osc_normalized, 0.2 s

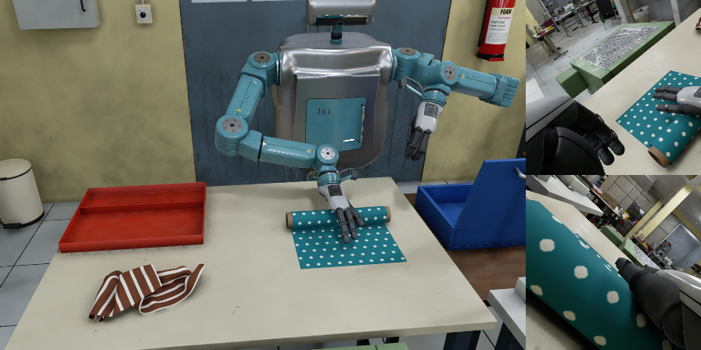R 552 -68 -17, 31 1 -95, 95 0 31, 30, tips 55 103 75, 27 143 97, 4 153 102. L 467 129 182, -7 -25 -97, -97 25 0, 27, tips 15 -26 124, 21 -68 125, 4 -68 125. Base. Camera 1532 -346 685, -89 6 -46, 8 100 -2

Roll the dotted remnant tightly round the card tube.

[0.158, 0.002, -0.010, 0.000, 0.000, 0.000, 0.37, 0.000, 0.000, 0.000, 0.000, 0.000, 0.000, 0.000, 0.000, 0.000, 0.000, 0.000, 0.000, 0.000, 0.000, 0.000, 0.43, 0.000, 0.000, 0.000, 0.000, 0.000, 0.000, 0.000, 0.000, 0.000, 0.000, 0.000, 0.000]
